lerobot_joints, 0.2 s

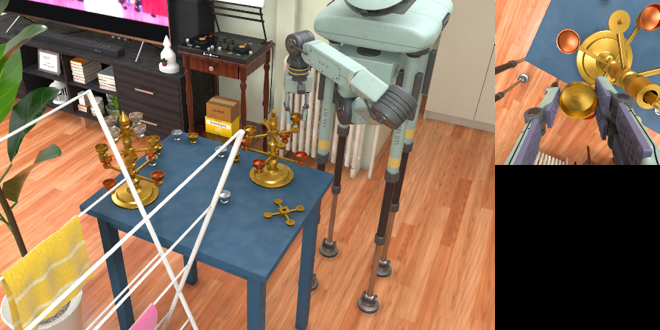R joints -37 114 44 137 41 99 -145, 375 -156 238, 1 1 -100, 51 -86 0, 39. Torso joints 616. Base. Camera 1770 406 1044, -73 -39 -56, -47 88 0
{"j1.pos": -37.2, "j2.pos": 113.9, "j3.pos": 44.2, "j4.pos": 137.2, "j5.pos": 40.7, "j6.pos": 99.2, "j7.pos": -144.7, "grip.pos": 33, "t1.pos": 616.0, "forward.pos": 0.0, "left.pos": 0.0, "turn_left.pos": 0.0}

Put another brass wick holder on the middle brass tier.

{"j1.pos": -36.4, "j2.pos": 114.7, "j3.pos": 44.3, "j4.pos": 138.5, "j5.pos": 39.7, "j6.pos": 96.8, "j7.pos": -146.4, "grip.pos": 1, "t1.pos": 616.0, "forward.pos": 0.0, "left.pos": 0.1, "turn_left.pos": 0.0}
